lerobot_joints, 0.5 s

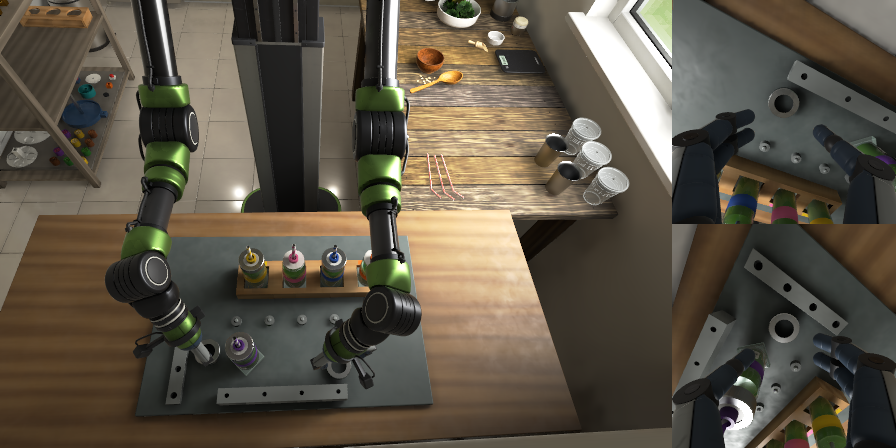R joints -2 27 71 25 -67 138, 688 -157 974, 0 0 -100, -77 -64 0, 64, tips 0 -41 145, 12 40 147, -12 40 146. L joints -1 41 48 38 -75 105, 726 148 975, 0 0 -100, 35 -94 0, 64, tips 0 41 145, 12 -40 146, -12 -40 146. Torso joints 761. Base. Camera 890 77 1808, -50 7 -86, 4 100 6
{"right_j1.pos": -1.9, "right_j2.pos": 27.2, "right_j3.pos": 71.2, "right_j4.pos": 25.4, "right_j5.pos": -66.9, "right_j6.pos": 138.3, "right_grip.pos": 50, "right_thumb_x.pos": 0.0, "right_thumb_y.pos": -40.9, "right_thumb_z.pos": 145.4, "right_index_x.pos": 11.5, "right_index_y.pos": 39.8, "right_index_z.pos": 146.6, "right_middle_x.pos": -11.5, "right_middle_y.pos": 39.9, "right_middle_z.pos": 146.3, "left_j1.pos": -0.6, "left_j2.pos": 41.2, "left_j3.pos": 47.6, "left_j4.pos": 38.4, "left_j5.pos": -75.5, "left_j6.pos": 105.3, "left_grip.pos": 51, "left_thumb_x.pos": 0.0, "left_thumb_y.pos": 41.2, "left_thumb_z.pos": 145.4, "left_index_x.pos": 11.5, "left_index_y.pos": -39.7, "left_index_z.pos": 146.1, "left_middle_x.pos": -11.5, "left_middle_y.pos": -40.0, "left_middle_z.pos": 146.4, "t1.pos": 760.7, "forward.pos": 0.0, "left.pos": 0.0, "turn_left.pos": 0.0}

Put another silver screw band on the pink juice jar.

{"right_j1.pos": -1.9, "right_j2.pos": 27.2, "right_j3.pos": 71.5, "right_j4.pos": 25.4, "right_j5.pos": -67.1, "right_j6.pos": 138.4, "right_grip.pos": 51, "right_thumb_x.pos": 0.0, "right_thumb_y.pos": -40.8, "right_thumb_z.pos": 145.4, "right_index_x.pos": 11.5, "right_index_y.pos": 39.7, "right_index_z.pos": 146.6, "right_middle_x.pos": -11.5, "right_middle_y.pos": 40.6, "right_middle_z.pos": 146.3, "left_j1.pos": -0.6, "left_j2.pos": 41.1, "left_j3.pos": 47.9, "left_j4.pos": 38.4, "left_j5.pos": -75.6, "left_j6.pos": 105.4, "left_grip.pos": 51, "left_thumb_x.pos": 0.0, "left_thumb_y.pos": 41.3, "left_thumb_z.pos": 145.3, "left_index_x.pos": 11.5, "left_index_y.pos": -40.8, "left_index_z.pos": 146.1, "left_middle_x.pos": -11.5, "left_middle_y.pos": -41.1, "left_middle_z.pos": 146.3, "t1.pos": 709.4, "forward.pos": 0.2, "left.pos": 0.1, "turn_left.pos": 0.0}
